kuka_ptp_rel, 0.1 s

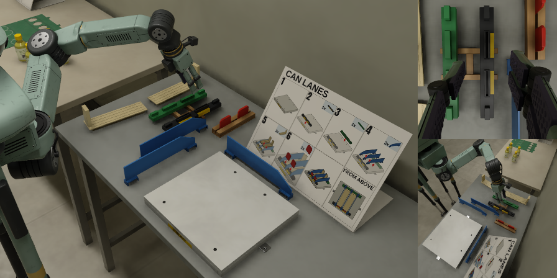R joints -58 110 71 104 83 88 -49, 767 6 163, 38 -2 -92, -3 -100 1, 52. Torso joints 586. Base. Camera -15 -959 966, 51 57 -64, 75 -66 1

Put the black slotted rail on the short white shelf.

PTP_REL {A1 0.07, A2 -0.35, A3 0.65, A4 0.38, A5 0.52, A6 -0.53, A7 -0.29}
